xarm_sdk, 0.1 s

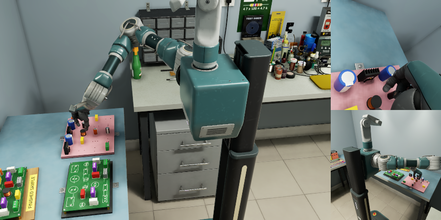R 487 -291 48, 0 -1 -100, 70 -71 0, 19, tips 15 23 125, 15 70 126, 6 44 74, -10 40 66, -21 39 59. Base. Camera 295 856 885, -12 -82 -56, -99 14 0
arm.set_servo_cartesian([487.0, -290.8, 48.0, 179.9, 0.4, 44.5])
arm.set_gripper_position(167)
arm.move_thumb(15.0, 23.2, 124.6)
arm.move_index(15.3, 70.3, 125.6)
arm.move_middle(6.2, 43.7, 74.4)
arm.move_ring(-9.9, 39.9, 65.7)
arm.move_little(-21.0, 39.4, 59.3)
base.move(0.0, 0.0, 0.0)

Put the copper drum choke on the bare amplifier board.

arm.set_servo_cartesian([487.0, -291.7, 41.3, 179.7, 0.6, 44.3])
arm.set_gripper_position(164)
arm.move_thumb(15.6, 23.6, 124.9)
arm.move_index(15.2, 70.0, 125.5)
arm.move_middle(6.1, 43.9, 74.5)
arm.move_little(-21.6, 39.4, 59.4)
base.move(-0.1, -0.1, 0.0)
